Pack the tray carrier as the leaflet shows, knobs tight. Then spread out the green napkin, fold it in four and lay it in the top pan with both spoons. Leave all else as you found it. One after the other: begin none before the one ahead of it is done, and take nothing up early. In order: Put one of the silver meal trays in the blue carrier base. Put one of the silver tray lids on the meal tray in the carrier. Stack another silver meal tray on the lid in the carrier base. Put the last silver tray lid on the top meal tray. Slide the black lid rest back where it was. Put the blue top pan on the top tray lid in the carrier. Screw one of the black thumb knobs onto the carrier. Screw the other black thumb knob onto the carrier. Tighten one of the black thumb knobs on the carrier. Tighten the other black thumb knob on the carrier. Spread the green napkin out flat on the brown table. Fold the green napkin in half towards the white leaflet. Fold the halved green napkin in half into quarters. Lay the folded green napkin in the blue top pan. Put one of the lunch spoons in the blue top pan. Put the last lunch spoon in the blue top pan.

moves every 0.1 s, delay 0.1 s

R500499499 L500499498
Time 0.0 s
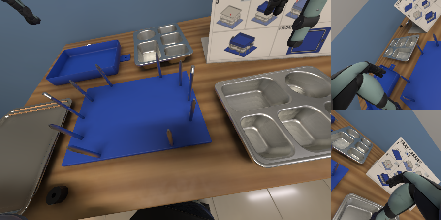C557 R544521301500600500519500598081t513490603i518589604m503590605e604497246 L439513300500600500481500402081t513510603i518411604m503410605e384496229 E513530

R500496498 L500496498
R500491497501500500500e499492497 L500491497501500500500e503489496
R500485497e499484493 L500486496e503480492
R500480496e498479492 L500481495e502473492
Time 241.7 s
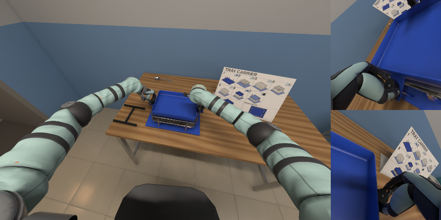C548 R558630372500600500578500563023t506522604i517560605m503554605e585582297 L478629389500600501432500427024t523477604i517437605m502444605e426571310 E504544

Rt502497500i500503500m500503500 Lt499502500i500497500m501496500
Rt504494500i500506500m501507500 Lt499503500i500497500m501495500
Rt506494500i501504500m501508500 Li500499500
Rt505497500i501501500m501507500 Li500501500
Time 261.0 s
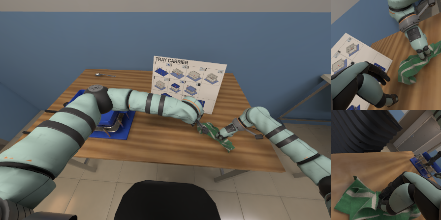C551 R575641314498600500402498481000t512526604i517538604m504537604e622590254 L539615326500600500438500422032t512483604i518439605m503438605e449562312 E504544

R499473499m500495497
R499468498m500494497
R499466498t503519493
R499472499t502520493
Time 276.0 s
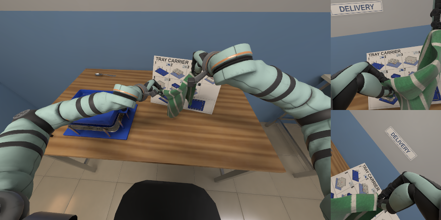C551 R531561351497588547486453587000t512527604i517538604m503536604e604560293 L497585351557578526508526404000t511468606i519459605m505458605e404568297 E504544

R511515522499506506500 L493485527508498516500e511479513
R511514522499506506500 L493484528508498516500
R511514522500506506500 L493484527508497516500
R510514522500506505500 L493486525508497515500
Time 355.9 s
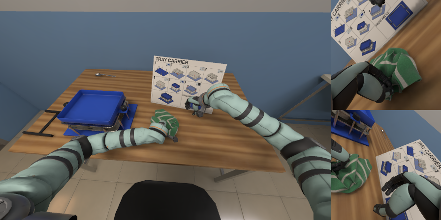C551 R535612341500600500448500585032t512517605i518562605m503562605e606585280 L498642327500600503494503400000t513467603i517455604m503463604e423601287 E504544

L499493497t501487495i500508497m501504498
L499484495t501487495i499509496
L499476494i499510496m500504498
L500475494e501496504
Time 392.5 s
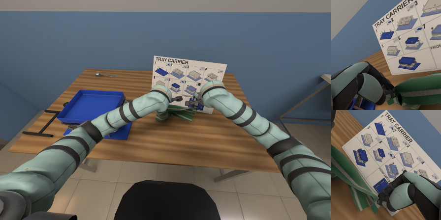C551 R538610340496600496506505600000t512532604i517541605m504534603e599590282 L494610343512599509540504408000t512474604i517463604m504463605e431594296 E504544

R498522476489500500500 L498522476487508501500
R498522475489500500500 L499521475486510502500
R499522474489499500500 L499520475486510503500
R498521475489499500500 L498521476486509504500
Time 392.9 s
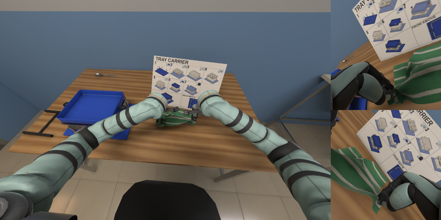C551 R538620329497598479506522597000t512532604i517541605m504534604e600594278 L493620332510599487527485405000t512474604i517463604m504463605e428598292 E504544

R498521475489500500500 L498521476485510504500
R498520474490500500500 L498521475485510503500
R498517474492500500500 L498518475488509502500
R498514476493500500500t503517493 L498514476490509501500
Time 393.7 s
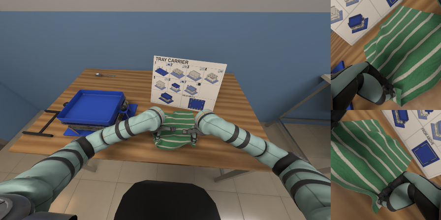C551 R537635308497590457505543590000t512533604i518541605m504534604e602599271 L492634311498590457505457410000t512474604i517463604m504463605e424603286 E504544

R499504482499500500500 L498504481499505497500
R499504488502500500500 L498504486501504498500e496511485
R500504494508500499500 L498505492506502499500
R501504498512500499500 L499505498512501499500
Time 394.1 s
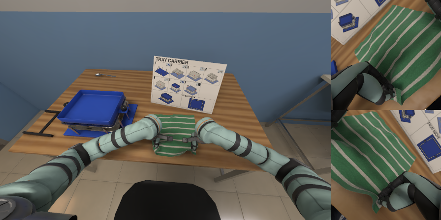C551 R537638301497591458505542590000t512533604i518541605m504534604e604602266 L491637303498590457495457410000t511473604i517463604m504463605e422608278 E504544

R500505499515500499500 L499505500516500499500
R500506500517500499500 L499505499517500499500
R500505500517500499500 L499505499517500499500
R501504499515500499500 L499505500515500499500
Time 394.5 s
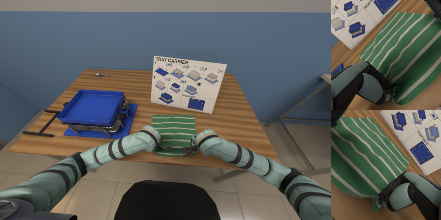C551 R537641302498598480506520598000t512533604i517541605m504534604e605606258 L490640304499598479494479402000t512474604i517463604m504463605e419611272 E504544

R500503499511500499500 L500503500511500499500
R500503500507500499500i498486493m500498498 L500501500507500499500i499510495
R500503500504500500500t502509496i499493497m500505500 L500501500504500499500t502489497i500502499m500498500
R500502499t501494500i500509501m499519503 L500501499t501501500i501484503m499483502
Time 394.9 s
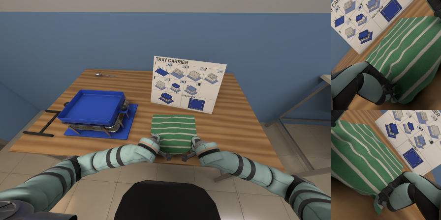C551 R537642302499600494506506600000t512533604i518542605m504534603e606607256 L491642305500600494494494400000t512474604i517463604m504463604e417611272 E504544

R501501498501500500500t500483501i499519500m499527503 L499500499501500500500t501510501i500477502m500473503
Rt501481501i500519500m500525502 L499499499t501514501i500476500m500477501
R501501498501500500500t500485501i500521499m501520500 L499500498501500500500t500511501i500478499m501480500
Rt500494500i499515498m502515499 Lt500505500i500485498m501485499
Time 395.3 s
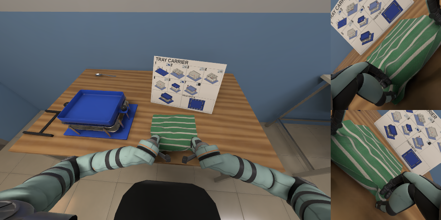C551 R537642302499600497506503600027t513518604i518558605m503558605e607607255 L490642305500600496493496400029t513482605i518441605m503442605e416611271 E504544

R501501499501500499500i499512498m502511500 L499500499501499500500i500491499m500489500
R501500499 Li500499500m500493500
R501500498501500500500i500497501m500504501 L499499498501500500500i500505501
R501500498i501493502m499502502 L499499497i500506501m500498501
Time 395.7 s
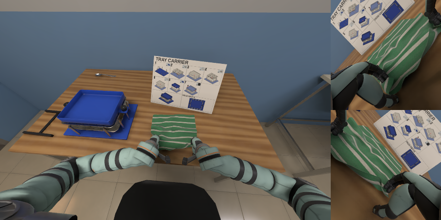C551 R538642302500600499506501600043t513515604i517571603m505569604e607607254 L490642304500600498494498400042t513485605i518430604m504431604e416611270 E504544

R500499498m499500502 L499499498501500500500m500501501
R500498498500500500500i501496501m499498502 L499498499m499502501
R502494498i500496500m499497501 L498492499i500501500m499504501
R503488499500500500500m499496501 L497485499m499504501
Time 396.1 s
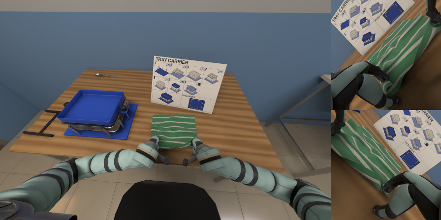C551 R538641301499600500506500600040t513515604i518565606m504569606e608606253 L490641304500600499494499400039t513485605i518436605m503431605e415612269 E504544

R503483500i500499500m500496500 L495481501m500504500
R504480503 L493479505e498496505
R507477513i500501500m500498499 L489478517e494490513
R510476524 L485477529m500501500e490484517
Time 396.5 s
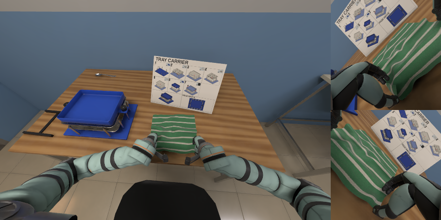C551 R540634302499600500506500600037t513514604i518563605m504565606e608605256 L487633306500600499494499400037t513485605i518436605m503435605e414610272 E504544

R513475534 L483475536e487480520
R514474539 L481475539501500500500e486476520
R514474538 L481476538
R513476533 L483478534
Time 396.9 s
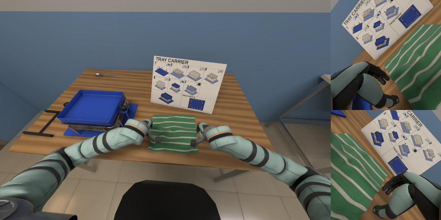C551 R545625315499600499506501600037t513515604i518564605m503564605e610598263 L480625320500600499494499400037t513485605i518436605m503436605e410603278 E504544

R509483522 L488483524
R505489513 L493489514
R502494506 L497494506
R501497501
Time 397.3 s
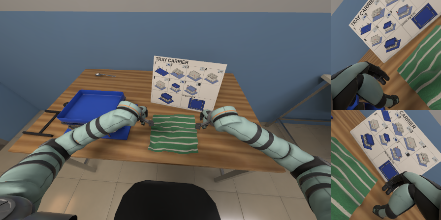C551 R549617327499600500506500600037t513515604i518564605m503564605e611592269 L474617331500600500494500400037t513485605i518436605m503436605e406596282 E504544

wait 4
L500499499
hold
hold
R497501496t500499500i500501500m500501500 L502501495t500501500i500499500m500499500
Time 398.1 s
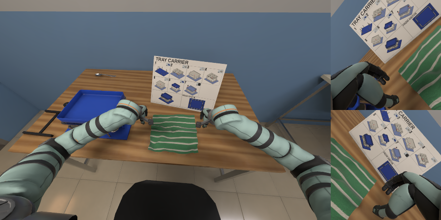C551 R549617327499600500506500600037t513515604i518564605m503564605e611592268 L474617332500600500494500400037t513485605i518436605m503436605e406596282 E504544

R494505491 L505505490
R490510485 L509510482
R485515478 L513514474
R480519473 L516518468
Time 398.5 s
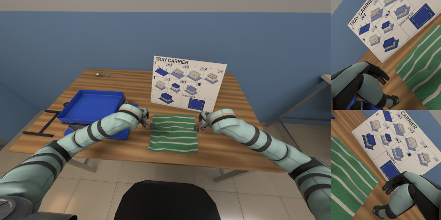C551 R546621322499600500506500600038t513514604i518564605m503565605e609597266 L477621326500600500494500400038t513486605i518435605m503435605e409600279 E504544

R479522470e487519490 L518521465
R481523472500501500500e488517489 L517521467
R484522477e490515489 L514521471
R490521483 L509522479
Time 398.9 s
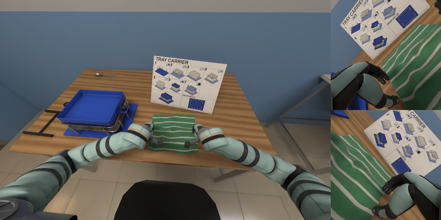C551 R537631311500600500507500600038t513514604i518564605m503565605e604605261 L485631312500600500494500400038t513486605i518435605m503435605e414609273 E504544

R496521489 L503523488
R499517494 L501519494
R500513497 L500513497e496497501
R500509499 L499509498e496497502
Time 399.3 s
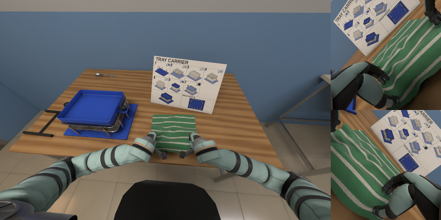C551 R535640307499600500507500600038t513514604i518564605m503565605e604607258 L487640307500600500494500400038t513486605i518435605m503435605e413610270 E504544

R500506499 L499506499
R500502497 L500502497
R500502495 L500502494
R500502493 L499502492t500501500
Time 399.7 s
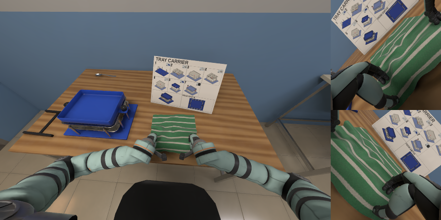C551 R535642306499600501507500600038t513515604i518565605m503565605e604607258 L487642307500600500494500400037t513485604i518435605m503435605e412610270 E504544

R500502491 L499502491
R500502490 L499502490
R500502490t500498501 L499502490t500504501m501501501
R501500491i500498500 L499502490
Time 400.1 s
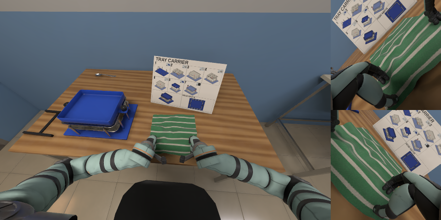C551 R535642303499600501507499600037t513516604i518566605m503565605e605608255 L486642304500600500494500400036t513483604i518435605m503435605e412611267 E504544

R501498492t500497501 L499500490t500505501
R500491496t500496501m500499501e501499502 L499495492
R500484501t500497500i500501500 L499489497
R502482511t500499500i500501500 L499483505t500500499m499501500e502497506
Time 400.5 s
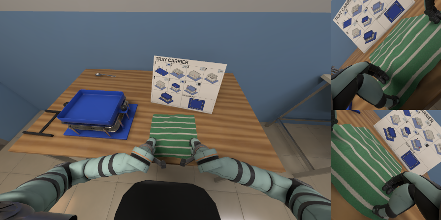C551 R536639301499600500507500600039t513513605i518564605m503565606e605608255 L486641300500600500494500400040t513488605i518435605m504435606e412612265 E504544

R504484520t500501499m500500499 L499482514t500498499m499500499
R505486527 L499484524
R506488530 L498487532t500499500
R507489531 L497488534e499485523
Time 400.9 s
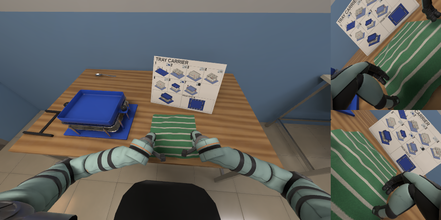C551 R537634311499600500507500600038t513514604i518565605m503564605e605604262 L486634309500600500494500400038t513486604i518435605m503436605e413609272 E504544

R506489528 L497488532
R504491521 L498490524
R502493513e501492510 L499493514
R501496504 L500496506
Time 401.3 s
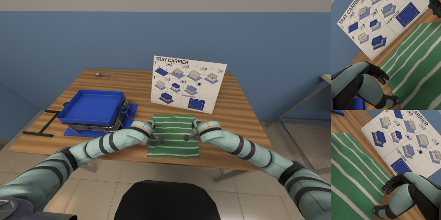C551 R540630322499600500507500600038t513514604i518565605m503564605e605600267 L484630321500600499494499400038t513486604i518435605m503436605e413604278 E504544

hold
R500499499
hold
hold
hold
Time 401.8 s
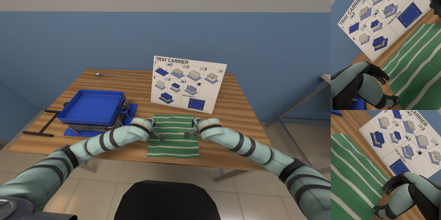C551 R540630323499600500507500600038t513514604i518565605m503564605e605599268 L484630322500600500494500400038t513486604i518435605m503436605e413604279 E504544

R501504498501498499500 L500503501501499500500
R502510497503496499500 L501509502503498500500
R502517498 L501517502503498500500
R501522498502498500500 L501523501502498500500
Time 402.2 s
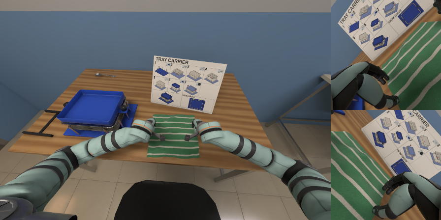C551 R540634322500600503503497600038t513514604i518565605m503564605e607600265 L485635323500600502496502400038t513486604i518435605m503436605e413605277 E504544

R500520498 L500520500
R500514499 L500514499
R500510499 L500510499
R499507499 L500507499
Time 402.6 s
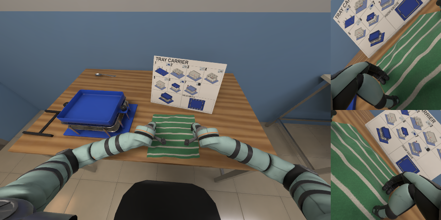C551 R541642322500600504502496600038t513514604i518565605m503564605e607602263 L485642324500600503497503400039t512486604i518435605m503436605e413606276 E504544

R500505499
Rt501504501i500495500m500496501 Lt501496500i500505500m500504500
hold
Ri500495500m500495500 Lm500504500
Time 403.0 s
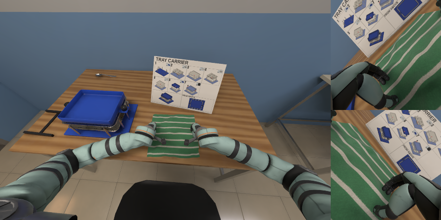C551 R541642323500600503502497600033t512515604i518561605m503562606e607602264 L485642324500600503497503400033t512484604i518438605m503438605e413606277 E504544

Rt501504500i500495500m500494500 Li500504500m500504500
Rt501505500i500495500m500494500 Lt501496500i500504500m500504500
Rt501502500i500495500m500495500 Li500504500m500504500
Rt501500500i500494500m500494500 Li500504500m500504500
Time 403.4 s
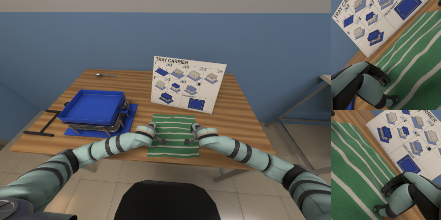C551 R541642323500600503502497600027t512516604i518556605m503555606e607602264 L485642324500600503497503400028t512484604i517443605m503443605e413606277 E504544

Ri500494500m500494500 Lt501501500i500504500m500504500
Ri500494500m500494500 Li500504500m500504500
Ri500494500m500494500 Li500504500m500504500
Ri500494500m500494500 Li500504500m500504500
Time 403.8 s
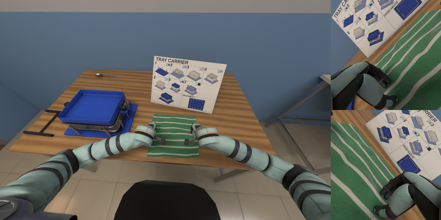C551 R541642323500600503502497600021t512515604i518549606m503548605e607602264 L485642324500600503497503400025t512485604i517448605m503448605e413606277 E504544

Ri500493500m500495500 Li500504500m500504500
Ri500493499m500495500 Li500505500m500504500
Ri500493498m500495500 Li500505500m500504500
Rm500495500 Li500505500m500505500
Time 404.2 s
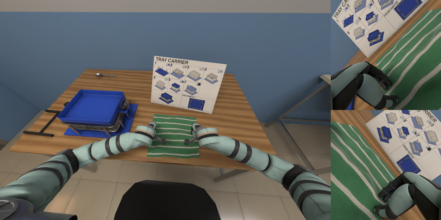C551 R541642323500600503502497600014t512515604i518541605m503541605e607602264 L485642324500600503497503400020t512485604i518453605m503452605e413606277 E504544

Rt501507500m500499499 Li500505500m500505500
Rt501511499i499497499m500499499 Li500505499m500505500
Rt501514498i499495498m500499498 Li500506499m500505500
Rm500498499 Li500505499m500505500
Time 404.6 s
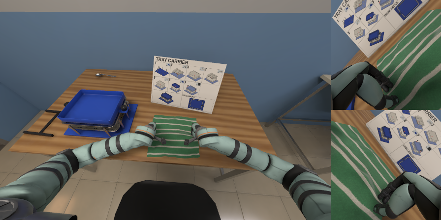C551 R541642323500600503502497600004t512521604i517537603m503539604e607602264 L485642324500600503497503400014t512485604i518459605m503459605e413606277 E504544

Rt501510498i500496498m500497499
Rt501508499 Lt501493501i500501500m500501500
Rt501509499i499496498m500497500 Lt501488499i500503499m501501499
Lt501485498i499505498m501503498
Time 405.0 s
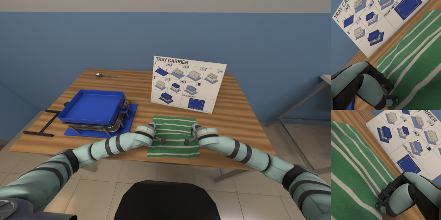C551 R541642323500600504502496600001t512523604i518536603m503538604e607602264 L485642324500600503497503400009t512483604i518461604m503461605e413606277 E504544

Rm501497499 Lt501486498i499506498m500504499
hold
Lt501493499i500503499
L499503500t501493499i500502499
